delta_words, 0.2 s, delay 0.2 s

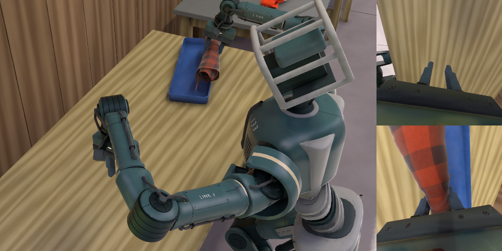R 107 1000 1709, -27 96 3, -95 -27 13, 40. L -162 928 969, -1 100 -1, -85 0 53, 30. Base. Camera 1093, 1 62 79, 100 -2 0

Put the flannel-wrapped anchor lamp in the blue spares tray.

R left 2 down 1 tipaway 0 close 10 L right 0 tipaway 0 B500500500
